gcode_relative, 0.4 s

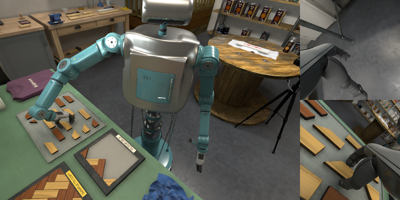R 262 -525 823, -1 0 -100, -87 50 0, 47, tips 15 16 124, 24 78 126, 6 78 125. L 152 391 575, -34 24 -91, -94 -1 34, 96, tips 15 12 123, 21 -106 124, 4 -106 125. Base. Camera 835 100 1680, -74 -12 -66, -22 97 7

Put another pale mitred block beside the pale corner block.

T1 G91 G1 X0.3 Y0.5 Z-1.3 A0.0 B0.0 C0.0 S42.6
T1 M100 (thumb) -0.1 3.2 0.0
T1 M100 (index) 0.0 -4.2 0.0
T1 M100 (middle) 0.0 -3.1 0.0
